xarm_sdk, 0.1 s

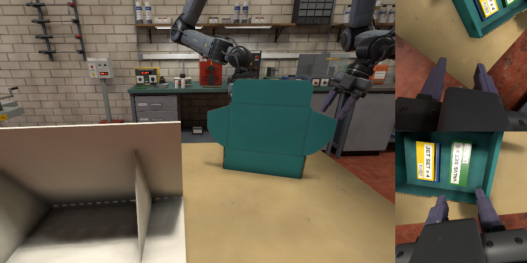R 245 -130 150, 20 13 -97, 23 -97 -8, 46. L 237 155 182, 5 -37 -93, -67 -70 24, 46. Base. Camera 970 -147 364, -91 -19 -36, -21 98 -1
right.set_servo_cartesian([245.2, -129.5, 149.8, -175.0, -13.1, 12.3])
right.set_gripper_position(413)
left.set_servo_cartesian([236.5, 155.3, 181.7, 165.5, -16.3, -39.6])
left.set_gripper_position(416)
base.move(0.0, 0.0, 0.0)

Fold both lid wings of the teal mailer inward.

right.set_servo_cartesian([254.0, -182.9, 165.6, -172.4, -17.4, 23.6])
left.set_servo_cartesian([275.0, 157.5, 189.3, 165.4, -22.3, -51.6])
base.move(0.2, 0.0, 0.0)
